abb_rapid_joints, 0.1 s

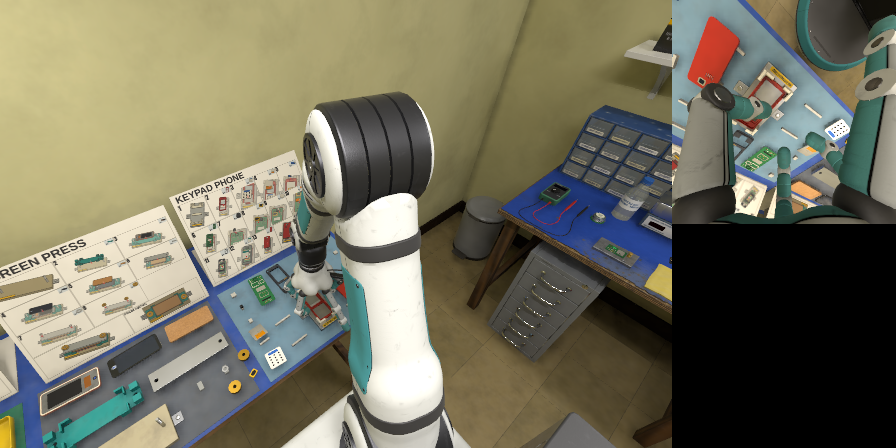R joints 17 18 130 0 31 -96, 436 -112 110, 0 0 -100, 19 98 0, 56, tips 0 -36 138, 112 -36 130, 21 29 139, -21 29 139, -112 -36 130. Torso joints 740. Base. Camera 8 136 850, 58 -43 -69, -60 -80 0
MoveAbsJ [16.7,18.3,130.5,0.4,31.0,-96.1], vmax, fine, tool0;
g_MoveTo 55.9;
Set_thumb [0.0,-35.6,138.3];
Set_index [111.6,-36.2,130.1];
Set_middle [21.1,29.3,138.8];
Set_ring [-21.3,29.2,138.7];
Set_little [-111.7,-36.1,130.3];
Set_torso [740.2];
Set_base [0.0,0.0,0.0];

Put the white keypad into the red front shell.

MoveAbsJ [12.0,18.7,133.0,0.2,28.1,-71.2], vmax, fine, tool0;
g_MoveTo 53.8;
Set_thumb [0.0,-34.6,138.2];
Set_index [111.6,-36.2,131.1];
Set_middle [20.1,28.3,137.8];
Set_ring [-20.3,28.2,137.7];
Set_little [-111.7,-36.1,129.3];
